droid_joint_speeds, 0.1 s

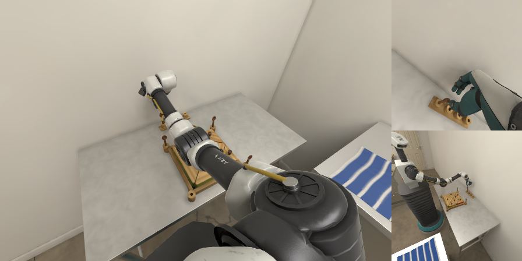R joints 53 10 54 8 -71 -2, 685 -336 1010, -1 0 -100, 100 -9 -1, 20, tips 15 29 124, 24 64 126, 6 64 125, -10 40 66, -21 39 60. Torso joints 427. Base. Head -40 46. Camera 57 -56 1530, 53 -44 -72, -64 -77 0

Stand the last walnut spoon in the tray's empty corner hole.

[0.01, 0.00, -0.02, 0.00, 0.00, 0.00, 0.80, 0.000, 0.000, 0.000, 0.000, 0.000, 0.000, 0.000, 0.000, 0.000, 0.000, 0.000, 0.000, 0.000, 0.000, 0.000, 0.000, 0.000, 0.000, 0.00, 0.00, 0.00]
